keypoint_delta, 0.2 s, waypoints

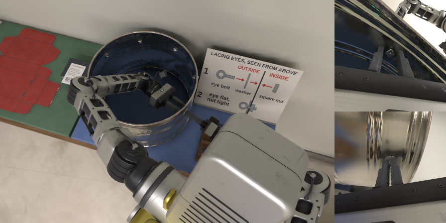R 91 913 397, -79 -1 61, -21 -93 -29, 6. L 65 911 418, 79 1 -61, -56 -39 -73, 29. Base. Camera 1117, 1 91 41, 100 -1 0

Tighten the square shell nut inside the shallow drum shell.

R500499501504489503497512494 L501500500507481511490519489 B500500500
